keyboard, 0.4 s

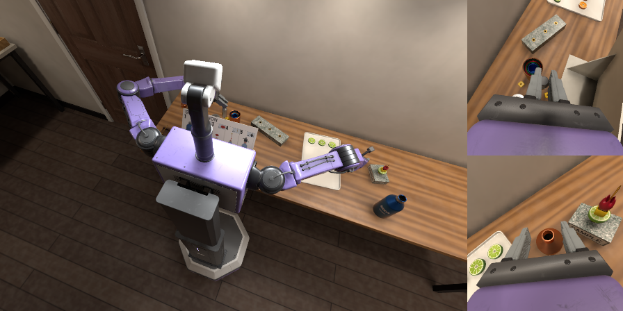R 754 1105 696, 65 56 52, 63 0 -78, 61. L -24 966 946, 69 72 -6, -9 1 -100, 18. Base. Camera 1204, 2 85 53, 100 -3 0

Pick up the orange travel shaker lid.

R> d10 f32 w6 x11 L> d48 f3 w23 x8
